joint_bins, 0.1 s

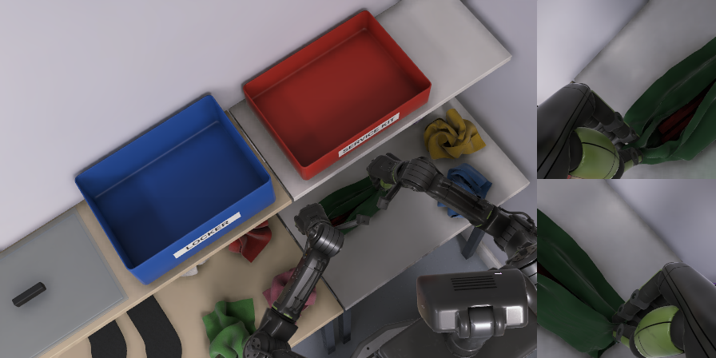R joints 20 23 -22 111 21 -87 19, 479 -171 58, -6 0 -100, 98 18 -6, 0, tips 15 40 124, 21 52 126, 4 48 126, -13 47 122, -27 49 110. L joints 44 21 -62 104 22 -84 54, 476 26 56, -5 -1 -100, -98 19 5, 0, tips 15 -36 125, 22 -50 126, 3 -47 126, -13 -47 122, -28 -49 110. Torso joints 428. Base. Camera -57 321 1932, 36 -13 -92, -55 -83 -10

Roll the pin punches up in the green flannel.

128 129 128 132 127 128 128 0 128 128 128 128 128 128 128 128 128 128 128 128 128 128 128 128 129 128 132 125 127 129 0 128 128 128 128 128 128 128 128 128 128 128 128 128 128 128 128 128 128 128
